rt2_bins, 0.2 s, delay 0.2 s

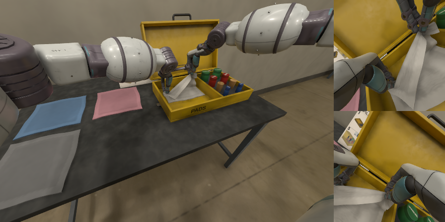R 860 -445 131, 8 0 -100, 99 7 8, 0, tips 23 47 154, 31 65 155, 5 59 152. L 846 -267 41, 0 -1 -100, -98 18 0, 0, tips 22 -47 154, 31 -66 156, 6 -66 151. Base. Head -22 42. Camera 256 -31 433, 69 -28 -67, -37 -93 0

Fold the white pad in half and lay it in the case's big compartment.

0 134 131 131 128 128 128 255 128 128 128 128 128 128 128 128 128 128 128 128 128 128 128 255 128 128 128 128 128 128 128 128 128 128 128 128 128 128
